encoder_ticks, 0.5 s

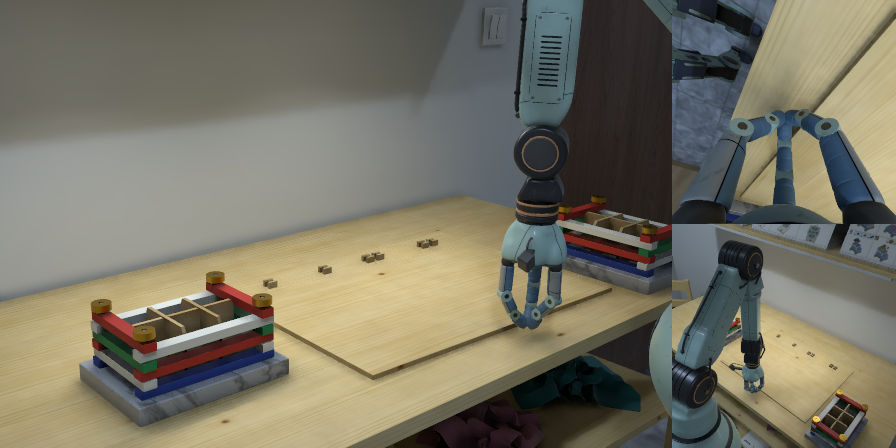R joints -9 33 141 -23 1 33, 285 47 30, -1 1 -100, 100 -2 -1, 0, tips 0 -6 147, 7 5 147, -7 5 147. Torso joints 308. Base. Camera -397 1043 514, 71 -64 -28, -67 -75 1
1951,2425,3653,1782,2060,2427,0,0,-6,147,7,5,147,-7,5,147,308,0,0,2048

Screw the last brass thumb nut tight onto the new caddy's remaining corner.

1957,2454,3646,1779,2039,2424,0,0,-2,144,2,2,144,-2,2,144,308,0,0,2048
